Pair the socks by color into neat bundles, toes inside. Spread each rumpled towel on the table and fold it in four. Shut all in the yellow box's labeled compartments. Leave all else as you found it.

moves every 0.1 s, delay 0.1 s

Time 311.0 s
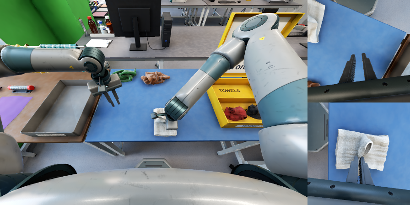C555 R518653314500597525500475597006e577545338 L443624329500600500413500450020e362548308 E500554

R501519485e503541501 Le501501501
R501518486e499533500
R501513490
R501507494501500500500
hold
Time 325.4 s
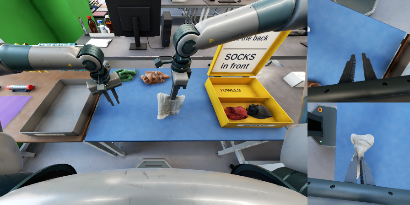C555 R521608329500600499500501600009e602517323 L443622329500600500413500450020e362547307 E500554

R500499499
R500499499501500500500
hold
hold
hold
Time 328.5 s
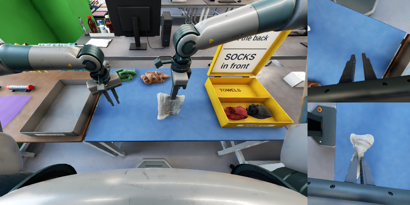C555 R521608329500600500500500600009e602517323 L443622329500600500413500450020e362547307 E500554

hold
R501496504500496500500
R502494509500492500500
R503491514500488500500e503500499
R504490517501486500500e503500499
R504488520501484500500e503500499
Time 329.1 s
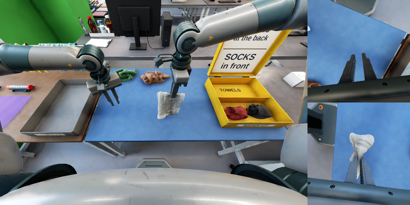C555 R521606332500600500491500600009e603517323 L443622329500600500413500450020e362547307 E500554

R505487522501482500500e503502499
R505485525501480500500e503503500
R505484527501479500500e502503500
R505484528500478500500e501503501
R506485527500478500500
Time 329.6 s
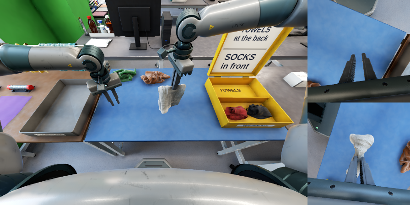C555 R523600343500600500465500594009e604517322 L443622329500600500413500450020e362547307 E500554

R505484527501478500500
R505485525501480500500
R504486523501482500500
R504488520501484500500
R503489518501485500500
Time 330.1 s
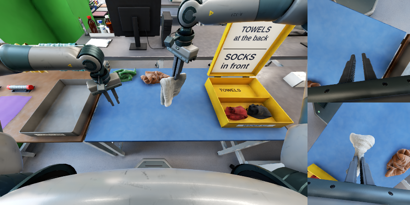C555 R525595354500600500440500580009e604518323 L443622329500600500413500450020e362547307 E500554

R503491515500487500500
R502494509500491500500
R501496504
R501498500
hold
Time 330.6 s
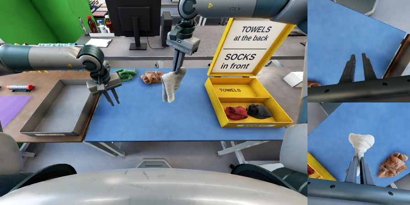C555 R526592359500600500429499570009e603519323 L443622329500600500413500450020e362547307 E500554

hold
hold
hold
hold
hold
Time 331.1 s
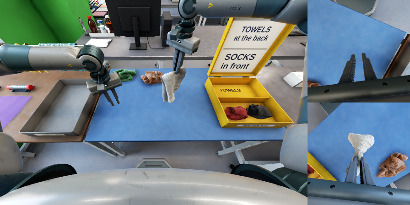C555 R526592359500600501429499570009e603519323 L443622329500600500413500450020e362547307 E500554

B500497500
B500489500
B501476500
B501462499
B501451499
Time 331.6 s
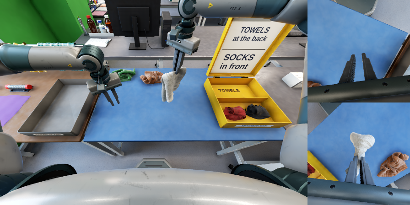C555 R527592359500600501429500570009e609519323 L444622329501600500413501450020e367547308 E500554

B501443499
B501437499
B501433499
B501433499
B502435499
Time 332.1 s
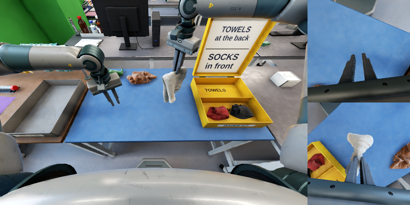C555 R526592359500600500429499570009e607519324 L443622329500600500413500450020e365547307 E500554

B501440499
B501448499
B501458499
B501469499
B500481500
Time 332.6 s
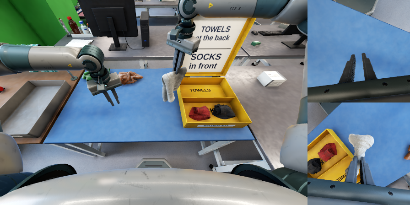C555 R525592359499600501429499570009e603519324 L443622329499600500413500450020e362547307 E500554

hold
hold
hold
hold
hold
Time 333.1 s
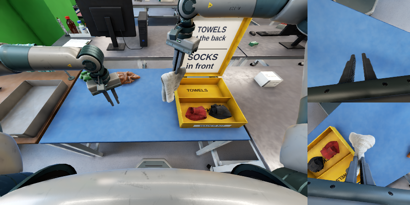C555 R526592359500600501429500570009e604519324 L444622329500600500413500450020e362547307 E500554

hold
hold
hold
hold
hold
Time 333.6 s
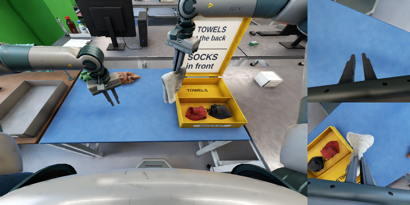C555 R526592359500600501429499570009e603519323 L443622329500600500413500450020e362547307 E500554

hold
hold
hold
hold
hold
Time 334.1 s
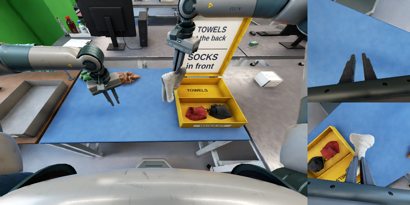C555 R526592359500600501429499570009e603519323 L443622329500600500413500450020e362547307 E500554

hold
hold
hold
hold
hold
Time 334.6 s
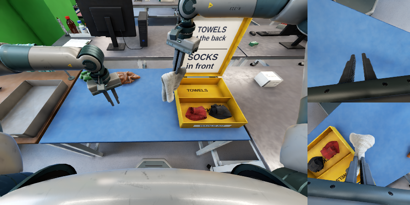C555 R526592359500600501429499570009e603519323 L443622329500600500413500450020e362547307 E500554

hold
hold
hold
hold
hold
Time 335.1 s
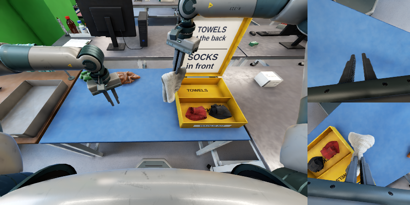C555 R526592359500600501429499570009e603519323 L443622329500600500413500450020e362547307 E500554

hold
hold
hold
hold
hold
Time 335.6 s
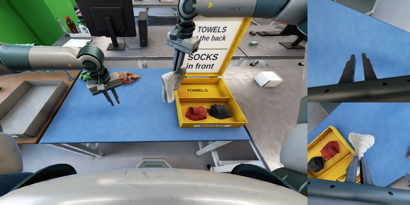C555 R526592359500600501429499570009e603519323 L443622329500600500413500450020e362547307 E500554

hold
hold
hold
hold
hold
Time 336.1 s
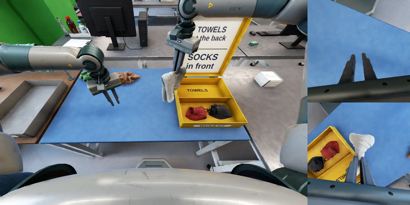C555 R526592359500600501429499570009e603519323 L443622329500600500413500450020e362547307 E500554

hold
hold
hold
R510498503500497500500
R519498508500495500500
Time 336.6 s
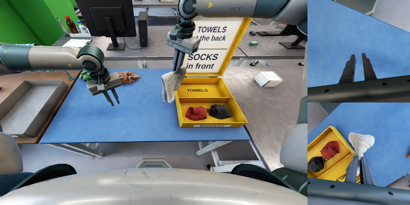C555 R526592359500600501429499570009e604519323 L443622329500600500413500450020e362547307 E500554

R527498512500492500500
R529498513500491500500
R531498513500491500500
R533497513501491500500
R535497514501490500500
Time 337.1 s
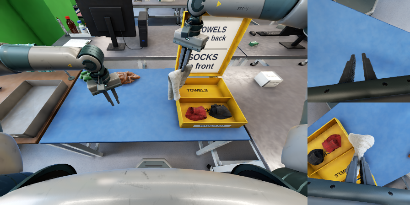C555 R536591364499600500422500562009e611522320 L443622329500600500413500450020e362547307 E500554

R537498515501489499500e517506491
R541498516500488499500e516506491
R543498517500488499500e516506491
R546498517500487500500e518509490
R549498516500486500500e518510490
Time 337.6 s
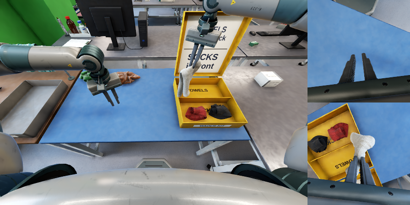C555 R553591371500600500413500549009e619525316 L443622329500600500413500450020e362547307 E500554

R552499516500485499500e517508489
R554499516500485499500
R555499515501485499500
R556499514501485499500
R560500514501485500500
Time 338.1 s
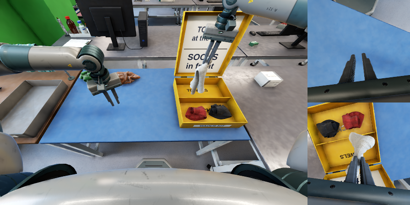C555 R574591379500600500405500530009e627529310 L443622329500600500413500450020e362547307 E500554

R563501514500487500500
R567504513500488500500
R567507511500489499500e511508491
R564509510501489499500
R558510508501490499500
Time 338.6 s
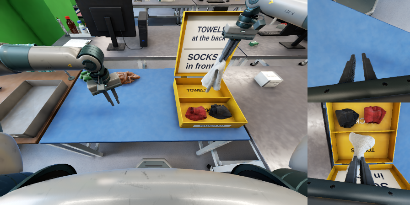C555 R601593385499600500401499512009e634533305 L443622329500600500413500450020e361547307 E500554

R547511506501491499500
R537513504500491499500
R525515502500493499500
R516518501
R510523499
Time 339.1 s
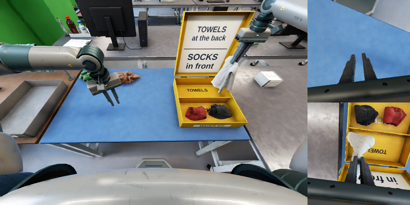C555 R619599388500600500400500500009e636537304 L443622329500600500413500450020e361547307 E500554

R507528499501499500500
R505532498
R504534499
R502536499
R501534499
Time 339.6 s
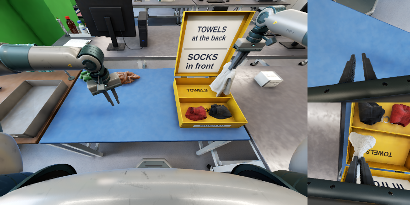C555 R622611388500600500400500499009e637543303 L443622329500600500413500450020e361547307 E500554

R500524498
hold
hold
R499499499
hold
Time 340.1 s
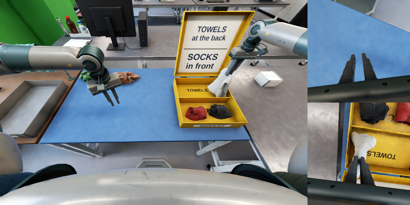C555 R622619388500600500400500499009e638546303 L443622329500600500413500450020e361547307 E500554

hold
hold
hold
R498497498
hold
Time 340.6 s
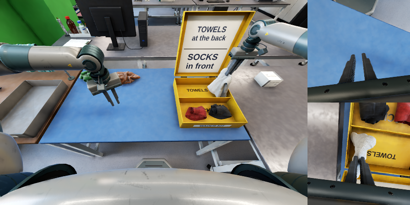C555 R622620388500600500400500499009e638546303 L443622329500600500413500450020e361547307 E500554

hold
R499498499
hold
hold
hold
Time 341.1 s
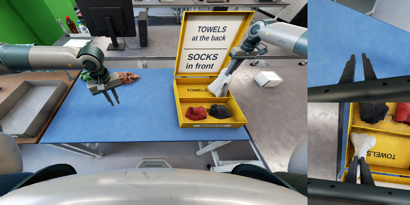C555 R622619388500600500400500499009e638546303 L443622329500600500413500450020e361547307 E500554

hold
hold
hold
hold
hold
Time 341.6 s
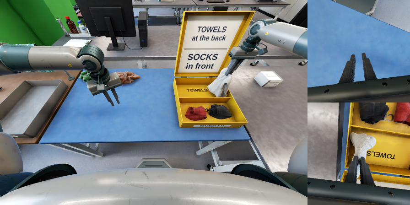C555 R622619388500600500400500499009e638546303 L443622329500600500413500450020e361547307 E500554

hold
hold
hold
hold
hold
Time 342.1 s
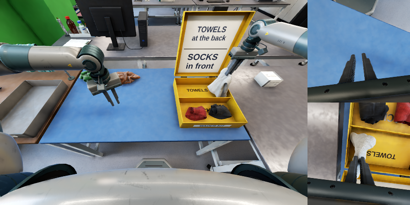C555 R622619388500600500400500499009e638546303 L443622329500600500413500450020e361547307 E500554

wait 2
R493501499e495499507
R487504499e494499508
R482506500499500500500
R480507500
R478507499
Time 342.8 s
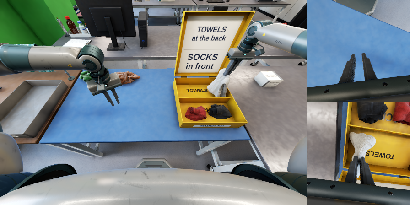C555 R618621388500600500400500500009e636546305 L443622329500600500413500450020e361547307 E500554

R477508499500500500500
R476509499
R475510499500500499500
R473511499
R472512499500500498500
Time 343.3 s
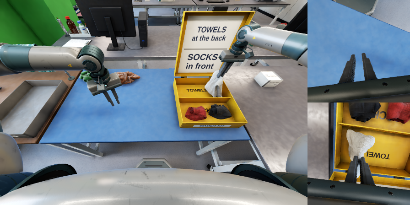C555 R609625388501600499400501500009e634547308 L443622329500600500413500450020e361547307 E500554

R470513499500500498500
R469513498500500497500
R467515498
R466516498500499497500
R466518499500499497500e479504519
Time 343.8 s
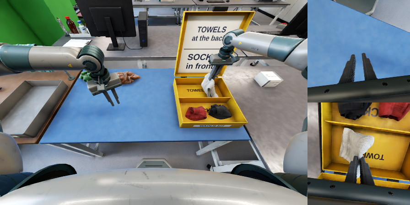C555 R596631388504600499400504500009e629550313 L443622329500600500413500450020e361547307 E500554

R465518499500499496500
R466519499501500496500
R466519499501500496500
R467520499500500497500
R468520498500500496500
